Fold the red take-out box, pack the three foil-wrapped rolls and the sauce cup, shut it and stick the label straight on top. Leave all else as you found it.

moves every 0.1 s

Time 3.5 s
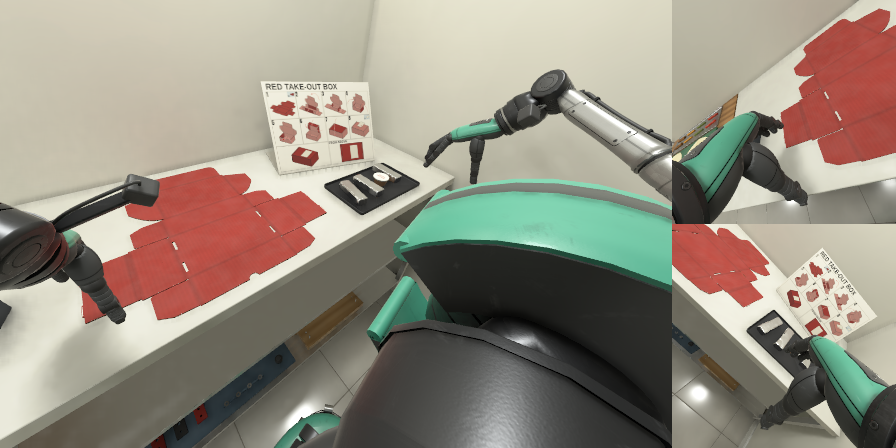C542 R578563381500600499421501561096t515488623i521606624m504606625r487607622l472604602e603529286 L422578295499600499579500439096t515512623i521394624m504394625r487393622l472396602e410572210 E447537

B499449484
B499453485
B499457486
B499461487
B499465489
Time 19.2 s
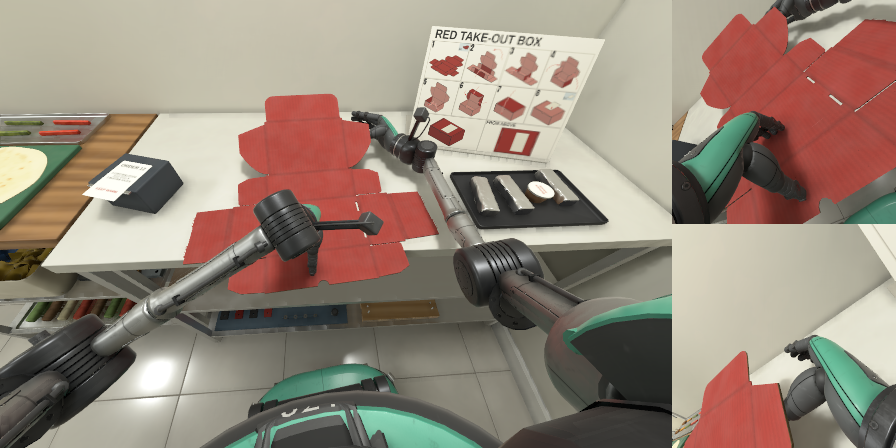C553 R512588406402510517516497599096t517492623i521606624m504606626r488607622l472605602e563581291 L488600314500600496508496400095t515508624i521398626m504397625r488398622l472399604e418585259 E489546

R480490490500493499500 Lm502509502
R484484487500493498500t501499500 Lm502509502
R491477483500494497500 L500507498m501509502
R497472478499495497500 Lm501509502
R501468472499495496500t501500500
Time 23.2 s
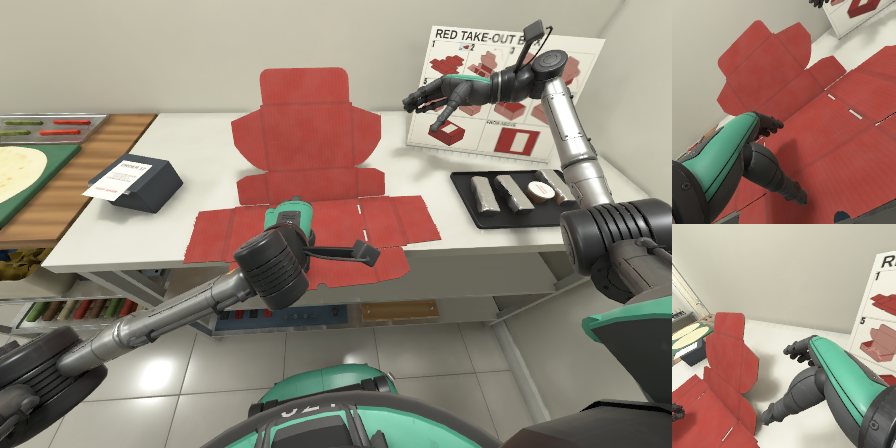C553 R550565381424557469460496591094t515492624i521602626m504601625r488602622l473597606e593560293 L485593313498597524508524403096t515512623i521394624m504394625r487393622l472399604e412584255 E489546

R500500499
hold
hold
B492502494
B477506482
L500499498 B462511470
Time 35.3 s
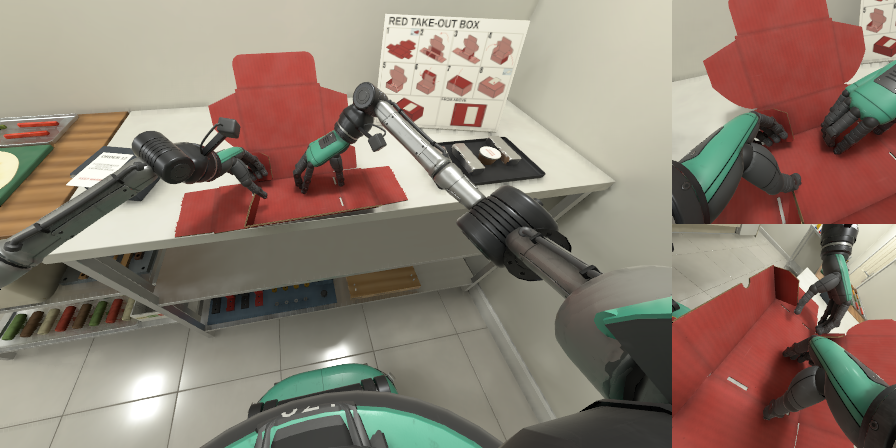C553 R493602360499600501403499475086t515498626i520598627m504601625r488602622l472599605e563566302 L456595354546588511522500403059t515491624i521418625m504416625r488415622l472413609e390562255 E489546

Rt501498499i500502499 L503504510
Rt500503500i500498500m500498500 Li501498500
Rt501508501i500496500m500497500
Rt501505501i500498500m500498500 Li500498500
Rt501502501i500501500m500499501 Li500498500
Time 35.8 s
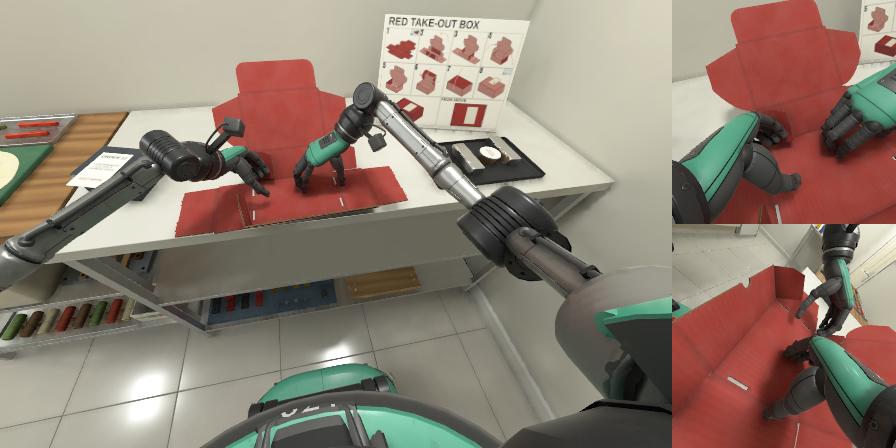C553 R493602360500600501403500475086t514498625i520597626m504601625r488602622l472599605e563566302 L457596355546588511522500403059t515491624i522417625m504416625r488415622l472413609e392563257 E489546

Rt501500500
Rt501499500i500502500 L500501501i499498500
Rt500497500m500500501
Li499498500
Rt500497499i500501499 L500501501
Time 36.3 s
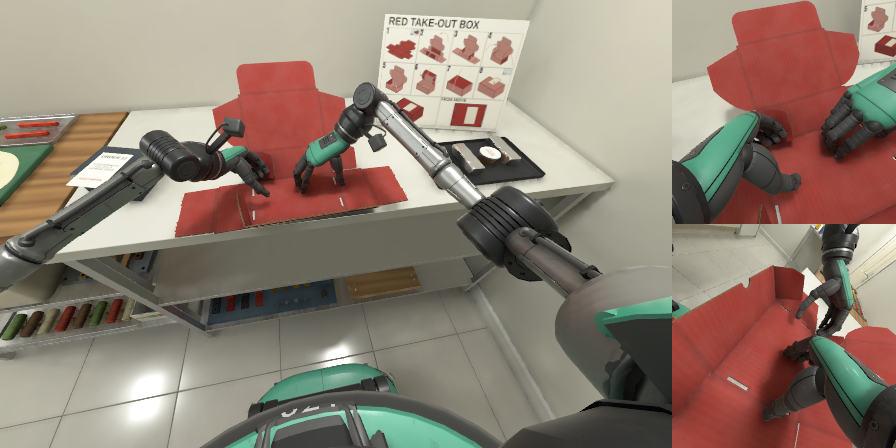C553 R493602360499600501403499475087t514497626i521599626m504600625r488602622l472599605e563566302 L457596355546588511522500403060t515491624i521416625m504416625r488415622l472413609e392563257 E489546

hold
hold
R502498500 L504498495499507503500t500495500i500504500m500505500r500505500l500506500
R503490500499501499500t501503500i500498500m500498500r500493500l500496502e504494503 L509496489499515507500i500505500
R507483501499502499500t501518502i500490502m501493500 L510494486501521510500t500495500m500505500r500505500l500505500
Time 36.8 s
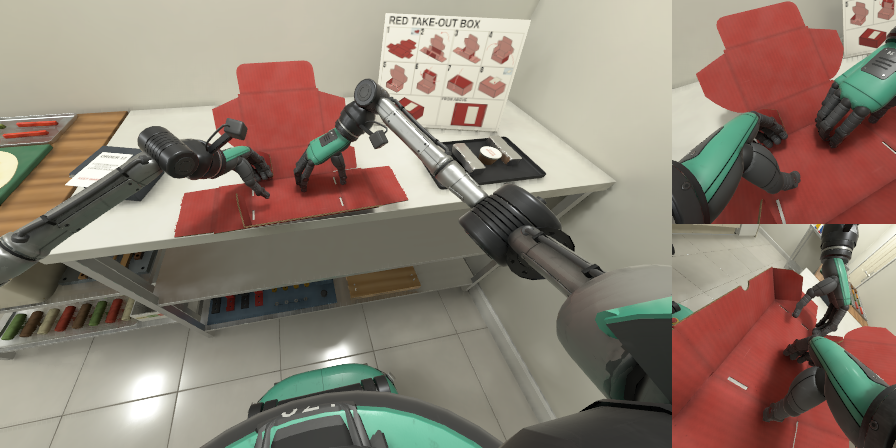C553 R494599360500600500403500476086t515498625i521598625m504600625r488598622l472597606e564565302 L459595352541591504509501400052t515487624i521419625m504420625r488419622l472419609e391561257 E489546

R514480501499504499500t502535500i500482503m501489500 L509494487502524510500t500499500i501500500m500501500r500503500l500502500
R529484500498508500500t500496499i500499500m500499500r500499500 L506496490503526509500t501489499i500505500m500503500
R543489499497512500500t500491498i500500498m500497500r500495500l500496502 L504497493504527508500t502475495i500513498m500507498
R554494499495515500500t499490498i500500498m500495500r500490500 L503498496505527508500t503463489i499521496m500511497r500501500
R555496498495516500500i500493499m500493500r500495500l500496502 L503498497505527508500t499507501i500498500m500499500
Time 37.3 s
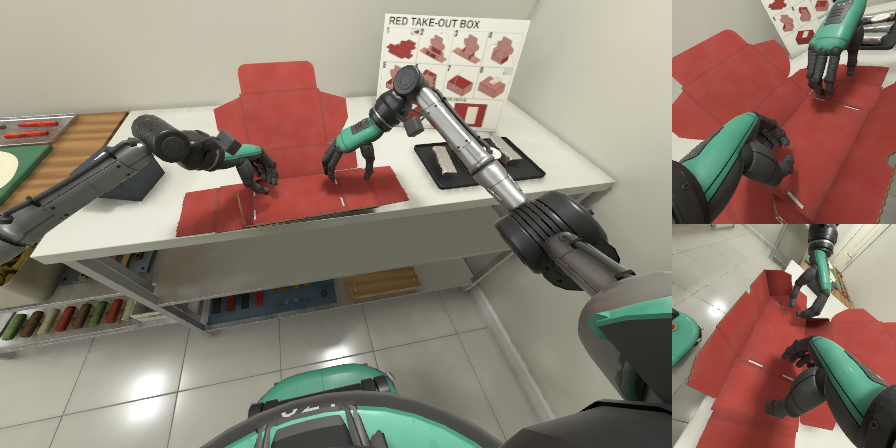C553 R513593360500600495400499495068t515506625i521589626m504590625r488589622l472592608e576565299 L461594348526596494463504407011t517458618i520435623m504429623r488422622l472420609e391558259 E489546

R549497496494520501500t500501499i500496500m500495500r500495500l500496501 L503499497504527509500m500495502
R538497494493523502500t500500499i501500500m500499500r500497500l500495501 L503498498504527509500
R528497492492527502500t501518498i500492499m500494499l500497500 L503499498505527508500e507493513
R520497491491529503500t500502500i500498500m500498500l500502499 L503499498505527507500
R516498490491530503500t500510500i500495500m500496500l499503499e529500475 L502501499505528507500
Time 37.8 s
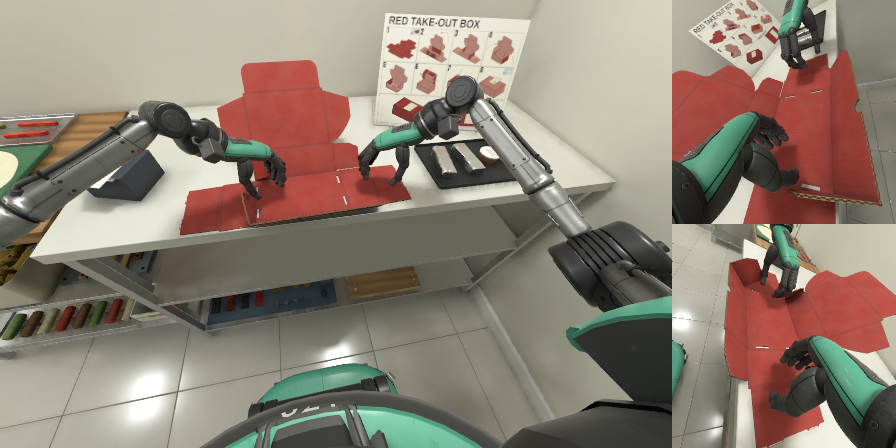C553 R529591356491598484408498539052t515516624i521582625m504584625r488585622l473584611e594567287 L462593346509599493424502435045t515483624i521423625m504423625r488422622l472420609e394555264 E489546

R515498489491530504500t499492500i500503500m500500501 L502503499505528507500
R513498489492530505500t500495500 L500506500506527505500
R510500488492530506500m500501500 L499509499505525503500
R506502487493530507500 L498509500504521502500
R503504486494530509500 L499507500503515502500
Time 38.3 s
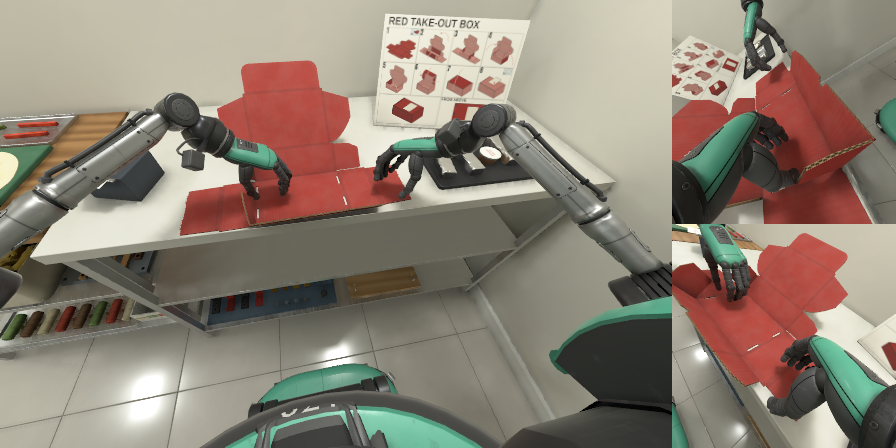C553 R533592350472594481441498580059t515510624i521584625m504584625r488585622l473584611e607566274 L461597346501600499404500473045t515483624i521423625m504423625r488422622l472420609e399555270 E489546

R501505486494529509500 L500504500502508501500
R501504487494527509500
R500503490496522507500 L499500500
R500502493497517505500
R500501497498509503500
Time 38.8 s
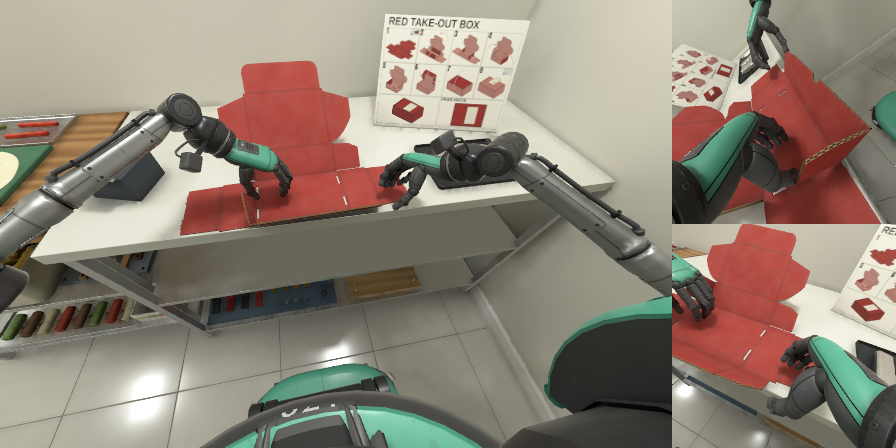C553 R533593345455589490477499597059t515510624i521584625m504585625r488585622l473584611e614565262 L461598347500600500403500477045t515483624i521423625m504423625r488422622l472420609e401556270 E489546

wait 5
L500499499
hold
L500499499
hold
hold
R490504496500501500500 L501504500
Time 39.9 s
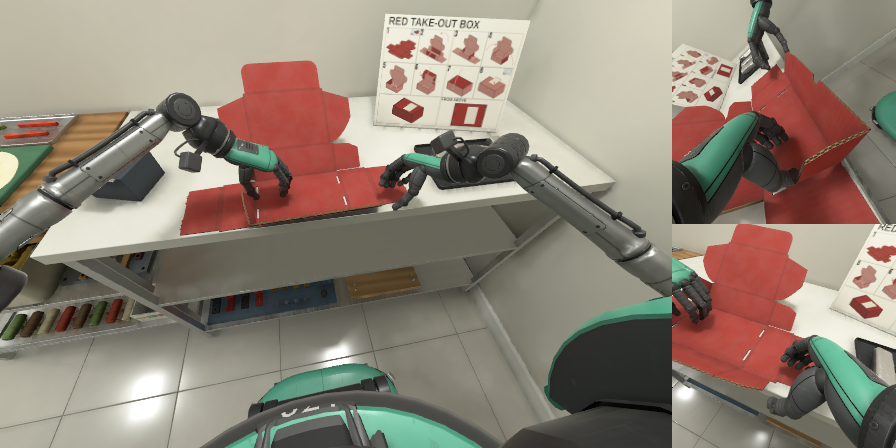C553 R533593345454588489477500597059t515510624i521584625m504585625r488585622l473584611e614565261 L461597346500600500403500477045t515483624i521423625m504423625r488422622l472420609e400556270 E489546

R480508493 L503507501
R475509492 L504510502
R478507497 L504510503
R484502516 L504510503
R490496536 L503508502
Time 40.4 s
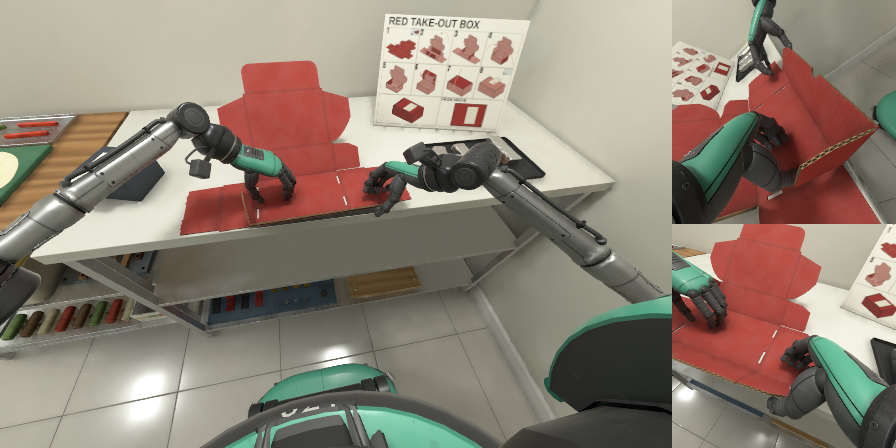C553 R523597345454588490478500597060t515510624i521584625m504585625r488585622l473584611e608571265 L463602347500600500403500477045t515483624i521423625m504423625r488422622l472420609e402557271 E489546

R490495542
R485498536
R479499526 L500505500500501500500
R474497518t501501501
R470496509 Lt501499500
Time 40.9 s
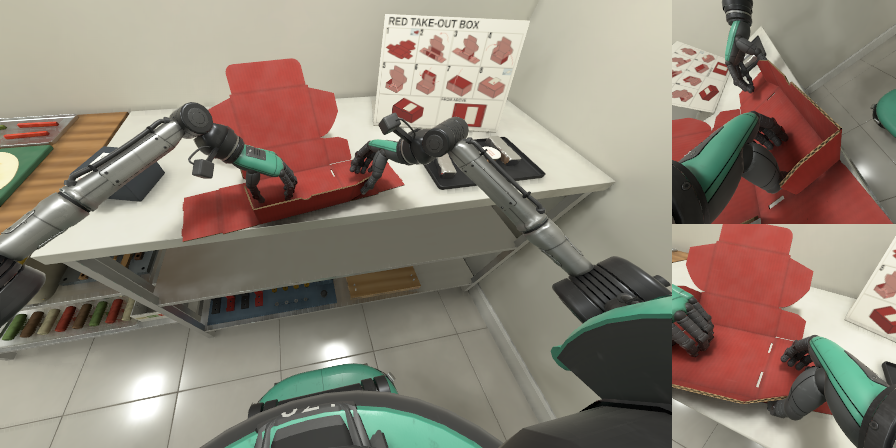C553 R515595361454588489477500597062t513508624i521584625m504585625r488585622l473584611e595575279 L463602348499600500402499478047t514485624i521423625m504423625r488422622l472420609e403557272 E489546

R467495502
R468497492 Lt502498500
R470499485t503503500
R476502482 Lm500499500
R483503481t502503500 Lt503497500
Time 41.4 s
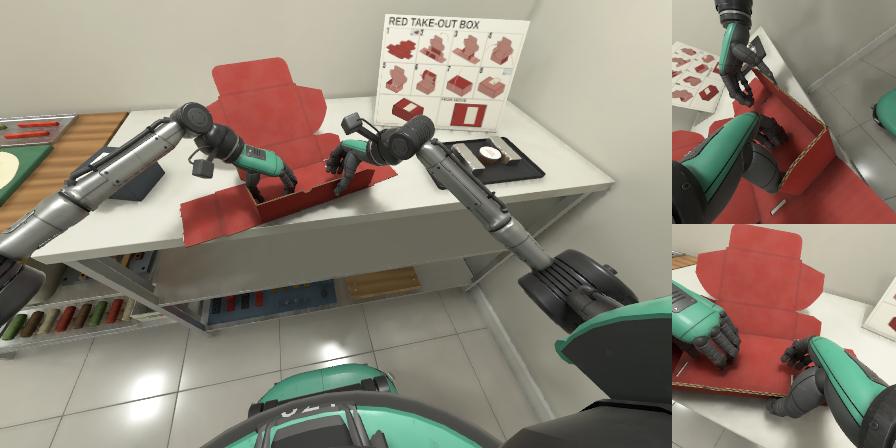C553 R499594357454588490477500597060t515509625i521584625m504585625r488585622l473584611e587579282 L463602348499600501402499478047t514485624i521423625m504423625r488422622l472420609e403557272 E489546

R490504483
R494505486
R497503492t499499500
R500501499 Lt504497501
R510499511 Lt504496501
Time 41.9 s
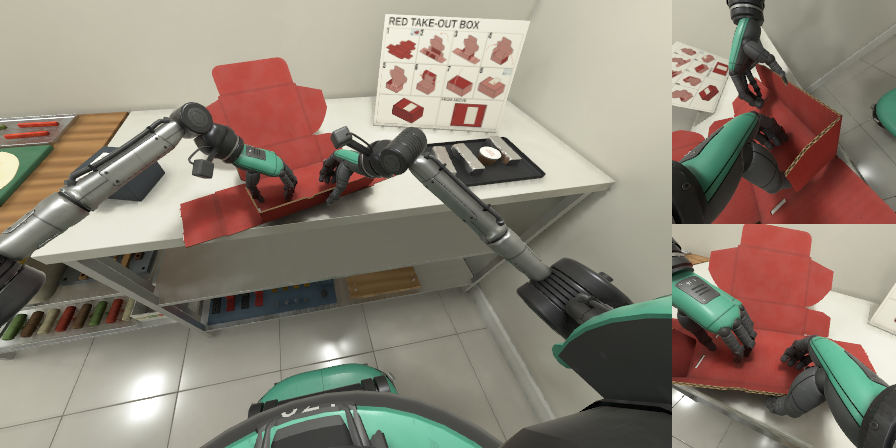C553 R496596351454588490478500597059t516510625i521584625m504585625r488585622l473584611e587580280 L463602348499600501402499478047t514485624i521423625m504423625r488422622l472420609e403557272 E489546

R521499522
R534498528
R542499528
R548499525
R549500523
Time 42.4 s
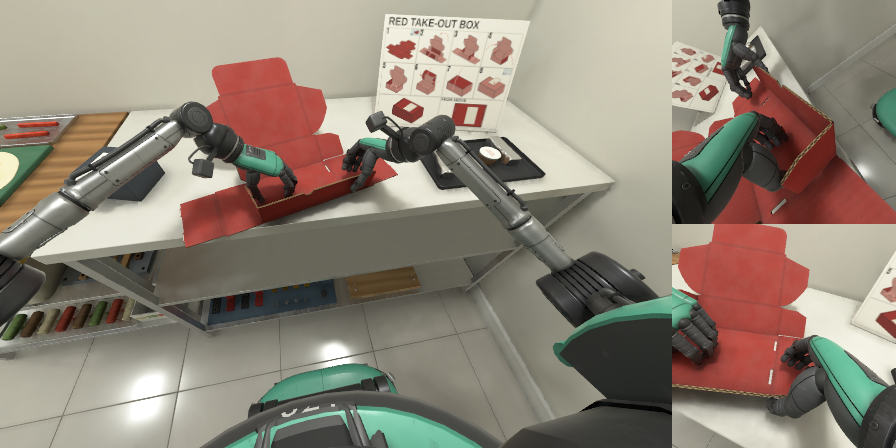C553 R513595363454588490478500597060t515509625i521584625m504585625r488585622l473584611e593576280 L463602348499600501402499478047t514484625i521423625m504422625r488422622l472420609e403557272 E489546

R542500529 Lt504496499
R531501538
R518501547
R505502550
R487503542 Lm500501500
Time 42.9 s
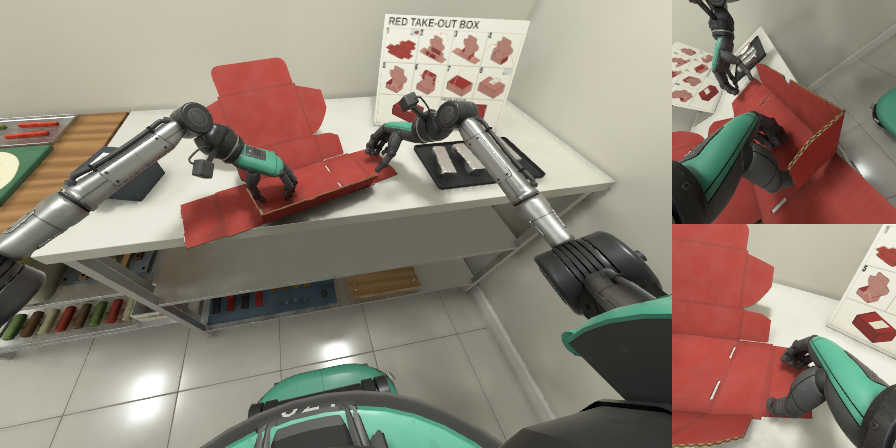C553 R527596382454588489477500597060t515509625i521584625m504585625r488585622l473584611e589571288 L463602348499600501402499478046t516483624i521423625m504422625r488422622l472420609e403557272 E489546

R472505528
R464506509
R466505494
R482501480
R500497471
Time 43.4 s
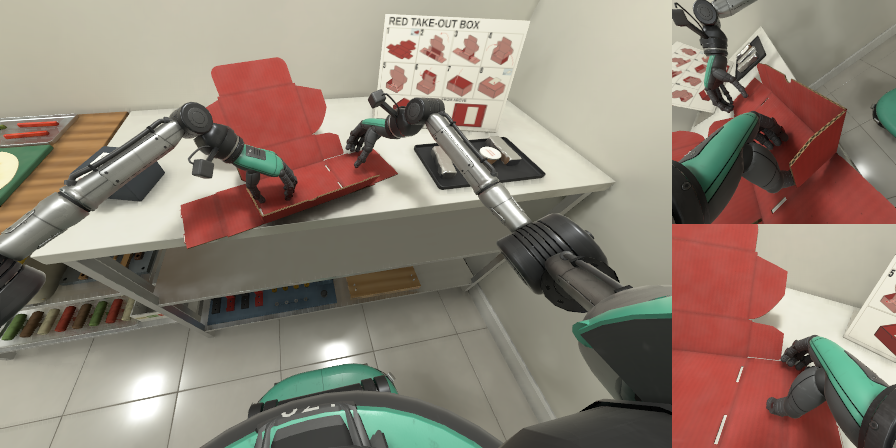C553 R514598386454588490477500597060t515509625i521584625m504585625r488585622l473584611e580572293 L463602348499600500402500478045t516483624i521423625m504423625r488422622l472420609e403557272 E489546

R512494466 Lt502498501
R512495466
R507497467e526502479
R501500467 Lt502498500
R493499470
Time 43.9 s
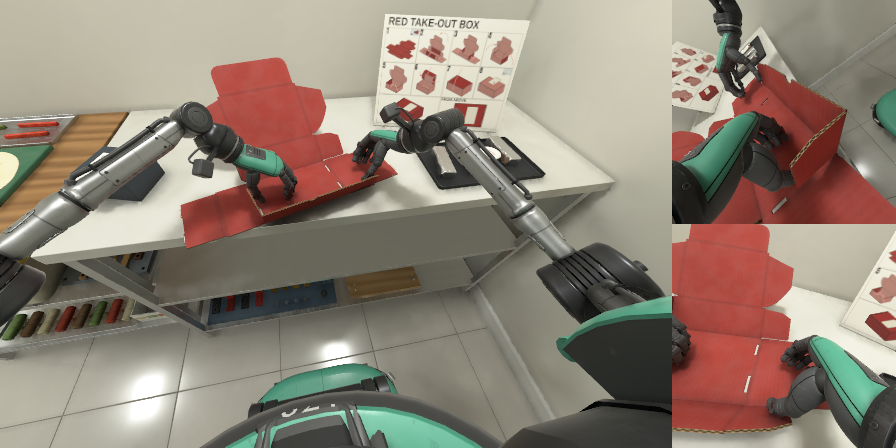C553 R518596369454588491478499598060t515509625i521584625m504585625r488585622l473584611e593574282 L463602348499600500402499478045t516483625i521423625m504423625r488422622l472420609e403557272 E489546

R486496474
R478494480 Lt501499500
R471495487
R466497495
R466499502
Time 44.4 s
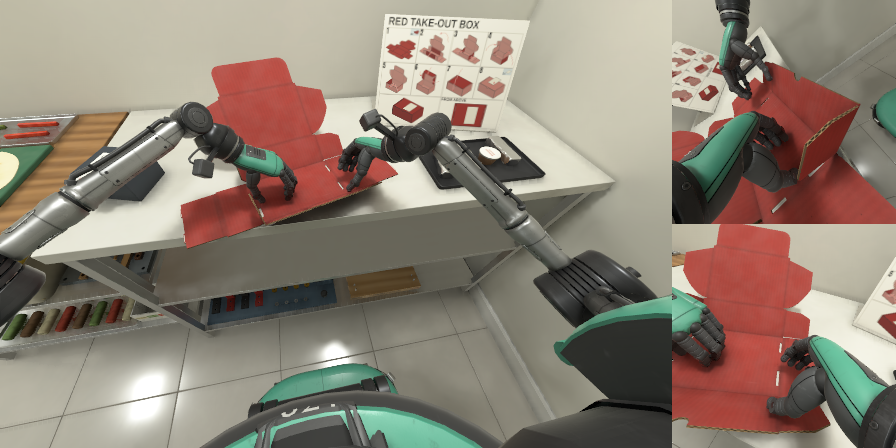C553 R506593360454588490478500597060t515510625i521584625m504585625r488585622l473584611e590577282 L463602348499600500402499478045t515483624i521423625m504423625r488422622l472420609e403557272 E489546

R471503507
R477505510
R483506511
R488505511 Lt501500500
R494503507
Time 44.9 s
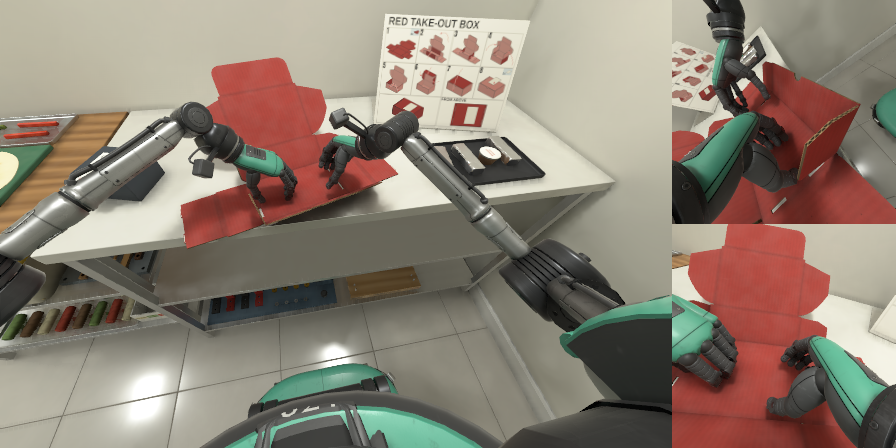C553 R495596364454588490477500597060t515510625i521584625m504585625r488585622l473584611e580578287 L463602348499600500402499478045t516483624i521423625m504423625r488422622l472420609e403557272 E489546

hold
R500501500 L500505499t500500501
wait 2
R500500501
hold
R500500502
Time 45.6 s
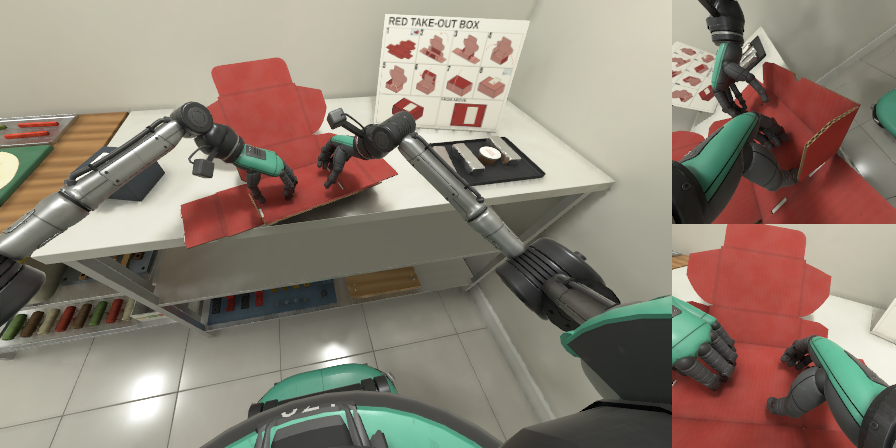C553 R495596365454588490478500597060t515510625i521584625m504585625r488585622l473584611e580578288 L463602348499600500402499478045t515483625i521423625m504423625r488422622l472420609e403557272 E489546

Lt500501499
hold
hold
Lm500499500
R500500499503497499500 L499504499
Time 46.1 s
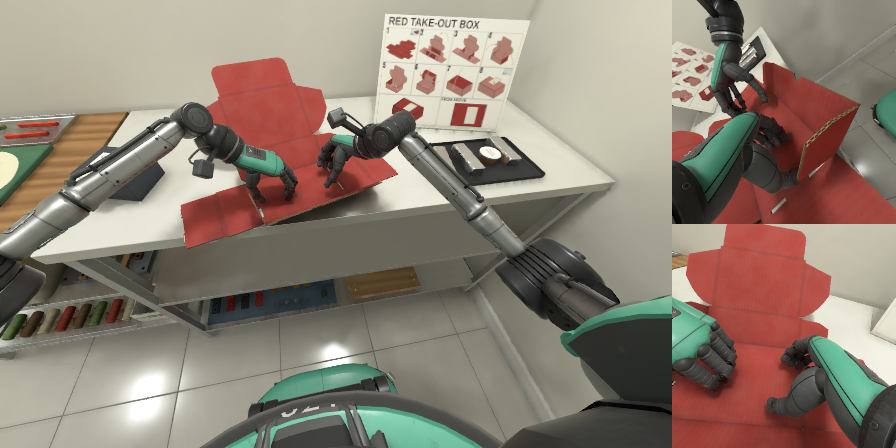C553 R495596365454588490477499597060t515510625i521584625m504585625r488585622l473584611e580578288 L463602348500600500402500478046t515484624i521423625m504423625r488422622l472420609e403557272 E489546

R502501497507492496500 L500502499
R503502495512487494500 Lt500500501
R504502494514484492500
R504502493514484492500
R504503493513486493500
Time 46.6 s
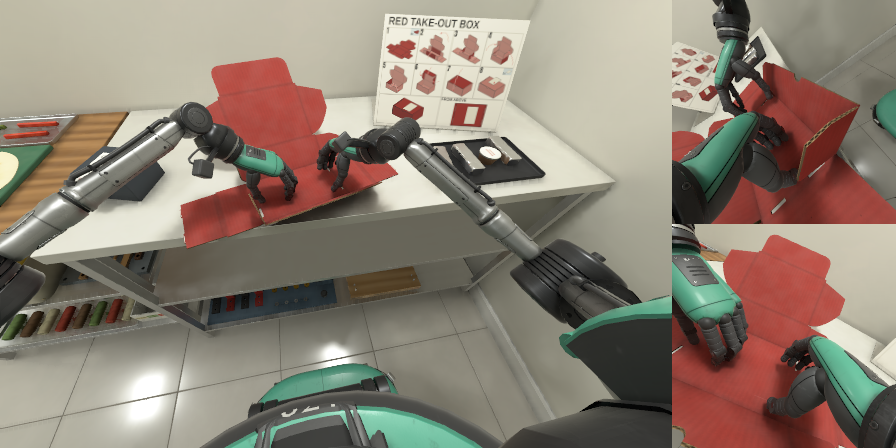C553 R497597363466594500454483587060t515510625i521584625m504585625r488585622l473584611e585577286 L463602348500600500402500478046t515484624i521423625m504422625r488422622l472420609e403557272 E489546

R504504492509490496500 L499502500
R504504492504495498500
R503504492501500499500 L499502500500501500500t500501500
R502502491500504500500 L499502499500505500500
R502501489500508500500 L499502499500508499500
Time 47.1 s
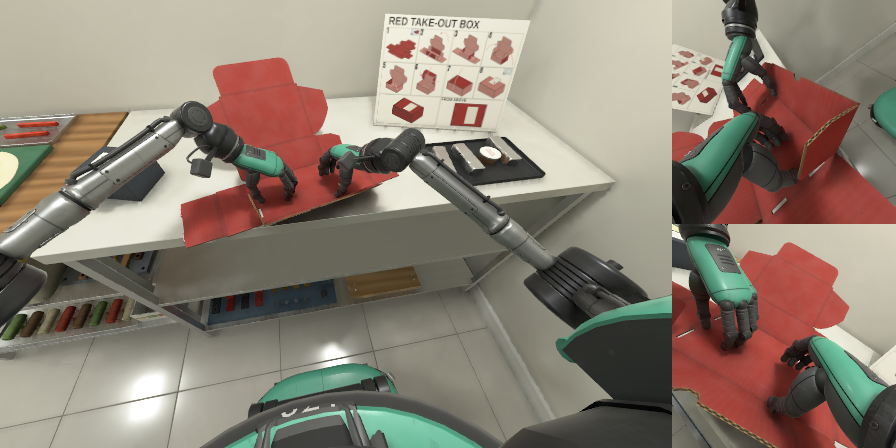C553 R499598358469595505451480585058t515511625i521584625m504585625r488585622l473584611e589577283 L463602348499600500402500482046t516483624i521423625m504422625r488422622l472420609e403557272 E489546

R502501486500511500500 L499502499500511499500
R502501485500512500500t500497500 L499502500500512500500
R501501484499512501500 L499502500500512500500
R501501486499511500500t500496499 L499502500500511500500t498501500
R500501487500510500500 L499502500500510500500
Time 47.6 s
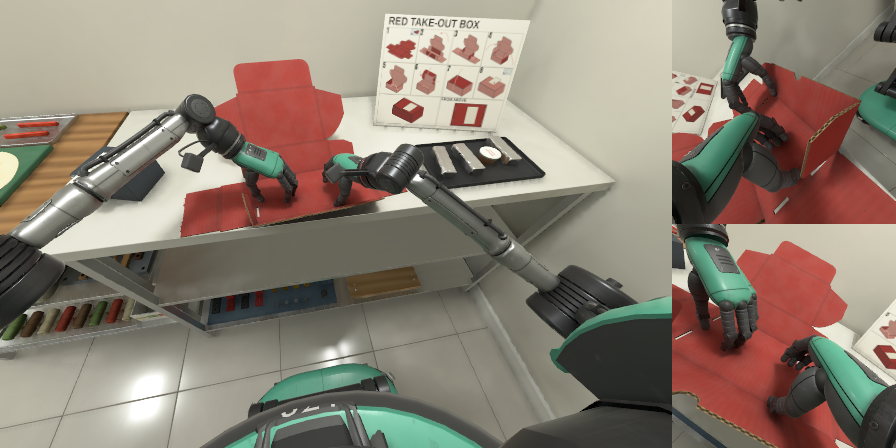C553 R500599351470595511469480593058t515511624i521584625m504585625r488585622l473584611e590581277 L463602347500600500400500501046t516484624i521423625m504422625r488422622l472420609e407556275 E489546

R502496493498509501500t500495499 L500499500501508500500t497508500i500494500m500494500r500494500l501496500e504495505
R506488500495508502500 L500493501t497515500i500488500m500489500r500488500l501491500
R513479504492507504500t500498500e502492508 L502490502500498499500t498520499i500484500m500484500r500484500l500487498
R520474501490506505500t500501501e510488506 L506492504499493499500t501517499i500483500m500483500r500482500l500486496
R528474493489504507500t500502501 L510496506500489500500t501511500i500487500m500487500l500490496
